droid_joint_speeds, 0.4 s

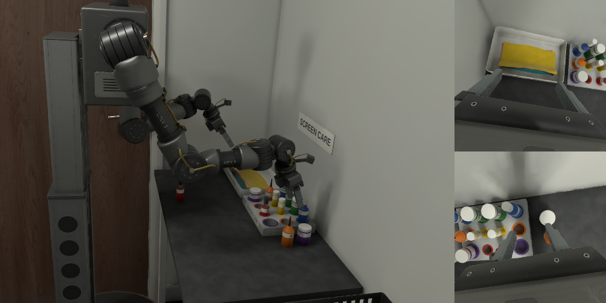R joints 24 -2 -8 78 -8 -79 8, 633 -175 147, 38 6 -92, 15 -99 0, 60. L joints -2 -8 17 121 -30 -83 11, 484 278 206, 57 0 -82, 0 -100 0, 110. Torso joints 917. Base. Camera 99 -1439 797, 21 92 -34, 98 -19 7

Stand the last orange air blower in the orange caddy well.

[-0.22, 0.04, 0.28, 0.27, -0.12, -0.17, -0.11, 0.45, 0.00, 0.00, -0.01, 0.00, 0.00, 0.00, 0.00, 0.00, 0.000, 0.000, 0.000, 0.000]
